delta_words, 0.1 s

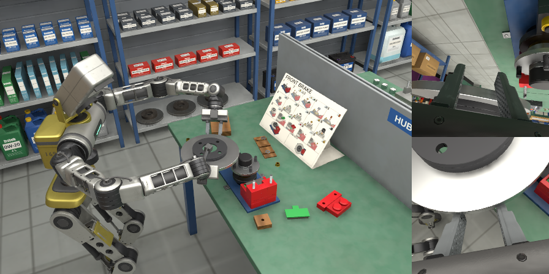R -46 971 1121, 8 72 69, 99 1 -13, 40. L -13 972 1361, -10 73 -68, 99 1 -13, 41. Base. Camera 1149, -3 58 81, 100 5 0

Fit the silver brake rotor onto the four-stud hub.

R left 1 up 12 away 5 tipaway 1 tipright 1 close 1 L left 3 up 13 near 5 tipnear 2 tipright 1 close 1 B509500489
